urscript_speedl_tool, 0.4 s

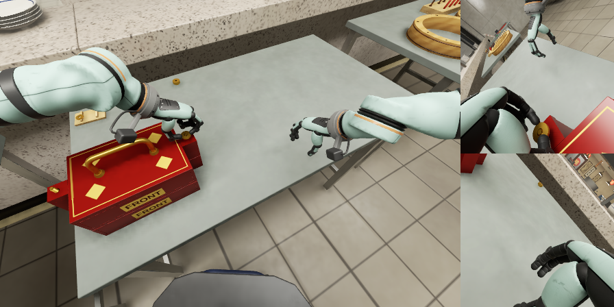R 194 406 301, 0 100 0, -50 0 87, 48, tips 13 9 105, 20 70 105, 5 69 105. L -108 343 282, 1 100 0, -88 1 -48, 9, tips 15 -23 91, 15 -53 92, 5 -37 56. Base. Camera 473, -1 83 56, 100 1 0

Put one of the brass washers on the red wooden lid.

speedl(in_tool([0.000, 0.000, 0.000, 0.00, 0.00, 0.00]), a=5) # right
rq_move(103) # right
set_thumb([0.000, 0.000, 0.000]) # right
set_index([0.000, 0.000, 0.000]) # right
set_middle([0.000, 0.000, 0.000]) # right
speedl(in_tool([0.000, 0.000, 0.022, 0.00, 0.00, 0.00]), a=5) # left
rq_move(255) # left
set_thumb([0.000, 0.000, 0.000]) # left
set_index([0.000, 0.000, 0.000]) # left
set_middle([0.000, 0.000, 0.000]) # left
set_base([0.000, 0.000, 0.000])
